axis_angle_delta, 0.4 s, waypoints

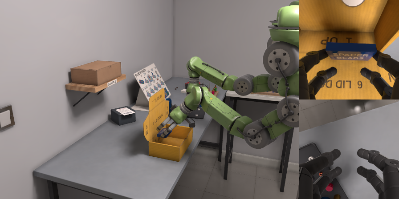R 513 -325 977, 0 0 -100, 25 97 0, 28, tips 19 -22 146, 18 22 146, -18 22 147, -18 -22 147. L 565 33 977, 67 0 -74, 0 100 0, 73, tips 18 47 147, 18 -42 147, -18 -30 146, -18 30 146. Base. Camera 141 1162 1525, 38 -87 -31, -92 -40 -2

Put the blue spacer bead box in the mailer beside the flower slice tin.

right position: 0.0 0.0 0.0; gripper: 2.9; thumb: 0.0 0.0 0.0; index: 0.0 0.0 0.1; middle: 0.0 0.0 -0.1; ring: 0.0 0.0 0.0
left position: 0.0 0.0 -2.8; gripper: 5.8; thumb: 0.0 -0.4 0.0; index: 0.0 0.6 0.0; middle: 0.0 -0.5 0.1; ring: 0.0 0.4 0.1
base: 0.0 0.0 0.0
